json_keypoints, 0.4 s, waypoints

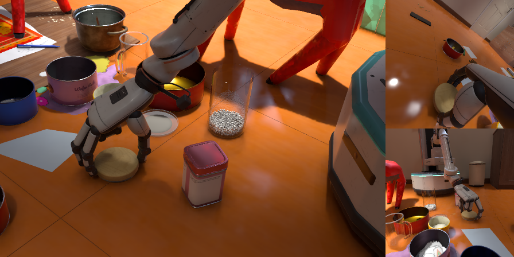R 767 -176 28, 0 0 -100, 98 21 0, 91, tips 21 10 177, 34 122 178, 9 123 178, -14 58 81, -31 59 73. Camera 734 583 713, -14 -78 -61, -99 13 7
{"arm": {"points": [766.4, -175.8, 147.8, 712.3, -187.6, 27.7, 820.9, -164.3, 27.8], "thumb": [21.4, 10.0, 176.5], "index": [34.3, 121.6, 177.8], "middle": [9.1, 123.3, 177.6], "ring": [-14.2, 58.2, 80.9], "little": [-30.8, 58.6, 72.9]}}

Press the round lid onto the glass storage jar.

{"arm": {"points": [756.8, -180.9, 193.9, 710.4, -191.2, 73.9, 803.4, -170.5, 74.0], "thumb": [22.6, 40.9, 173.5], "index": [32.9, 105.1, 176.8], "middle": [8.9, 107.6, 175.5], "ring": [-14.6, 60.8, 79.0], "little": [-30.3, 58.6, 72.6]}}
